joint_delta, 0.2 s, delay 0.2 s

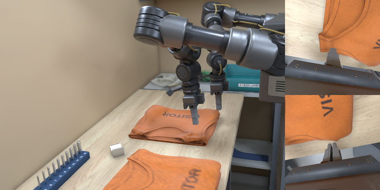R joints 105 -7 -108 120 -65 6 24, 331 11 982, -5 -1 -100, 20 -98 0, 4. L joints 110 27 -122 135 -59 4 23, 362 196 984, -10 -2 -99, 19 -98 0, 0. Torso joints 789. Base. Camera -75 1183 1470, 54 -78 -32, -84 -54 -8

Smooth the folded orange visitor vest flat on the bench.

R471527496474512578452496 L500500500500500500500501 B500500500
